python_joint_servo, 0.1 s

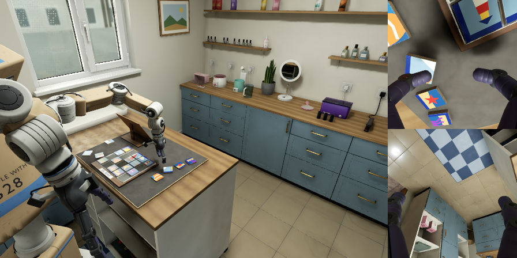R joints 130 17 -97 89 -84 25 51, 439 -133 1249, 27 11 -96, -39 92 0, 126, tips 0 -74 146, 0 74 147. L joints 77 78 -102 81 -63 -1 40, 303 587 898, 4 3 -100, -59 80 0, 53, tips 0 35 133, 0 -35 134. Torso joints 594. Base. Camera 703 -439 1675, -18 86 -47, 98 20 0
right.servo_j([2.265, 0.302, -1.693, 1.560, -1.464, 0.429, 0.892])
right.gripper.move(0.126)
right.move_thumb(0.000, -0.074, 0.146)
right.move_index(0.000, 0.074, 0.147)
left.servo_j([1.346, 1.364, -1.775, 1.422, -1.093, -0.020, 0.702])
left.gripper.move(0.053)
left.move_thumb(0.000, 0.035, 0.133)
left.move_index(0.000, -0.035, 0.134)
torso.move(0.594)
base.move(0.000, 0.000, 0.000)

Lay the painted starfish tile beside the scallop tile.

left.servo_j([1.354, 1.205, -1.774, 1.243, -1.060, -0.068, 0.893])
